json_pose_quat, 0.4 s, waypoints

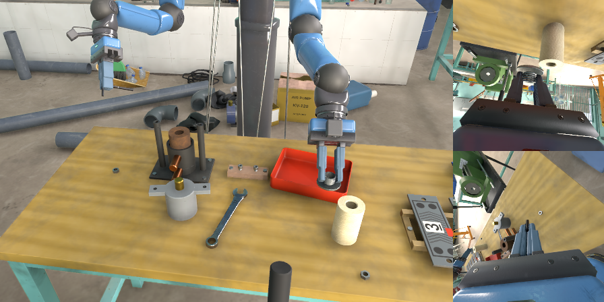R 609 -162 225, 58 34 -74, -18 -84 -52, 5. L 661 484 156, 70 24 -67, -33 94 0, 25. Base. Camera 1307 555 662, -73 -36 -58, -43 90 -2
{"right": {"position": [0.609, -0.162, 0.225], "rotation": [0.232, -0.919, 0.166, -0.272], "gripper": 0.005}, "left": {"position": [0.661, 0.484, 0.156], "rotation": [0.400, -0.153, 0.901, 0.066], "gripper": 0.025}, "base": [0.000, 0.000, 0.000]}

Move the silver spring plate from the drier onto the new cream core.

{"right": {"gripper": 0.000}, "left": {"position": [0.665, 0.522, 0.154], "rotation": [0.388, -0.254, 0.879, 0.115], "gripper": 0.018}, "base": [0.000, 0.000, -0.001]}
